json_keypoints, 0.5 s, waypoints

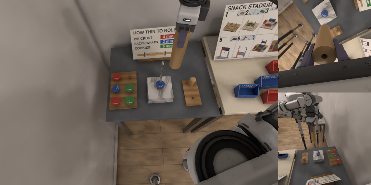R 593 -95 466, 0 0 -100, 80 -60 0, 45. Camera 306 130 809, 42 -8 -90, -35 -93 -8
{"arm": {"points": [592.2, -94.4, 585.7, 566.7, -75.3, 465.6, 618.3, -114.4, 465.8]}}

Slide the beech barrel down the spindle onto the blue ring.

{"arm": {"points": [630.8, -63.4, 579.0, 608.4, -46.7, 458.9, 653.7, -81.0, 459.2]}}
